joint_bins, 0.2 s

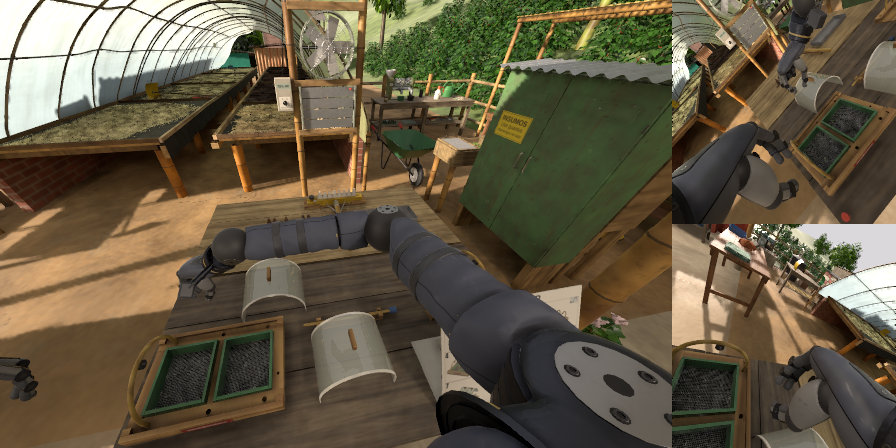R joints 78 16 -89 87 57 -47 37, 577 98 288, 5 15 -99, 71 69 14, 22, tips 15 28 124, 23 65 126, 6 65 125, -10 40 66, -21 39 59. L joints 9 59 15 126 79 -90 -5, 419 330 378, 0 0 -100, -82 58 0, 29, tips 15 -25 124, 24 -69 125, 6 -69 125, -10 -40 66, -22 -39 60. Torso joints 912. Base. Head -28 38. Camera 126 -41 775, 69 -37 -62, -48 -88 0

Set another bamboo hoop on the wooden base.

124 150 130 155 102 112 165 57 128 128 128 128 128 128 128 128 128 128 128 128 128 128 128 129 128 128 128 128 128 129 76 128 128 128 128 128 128 128 128 128 128 128 128 128 128 128 127 128 128 128 128 128
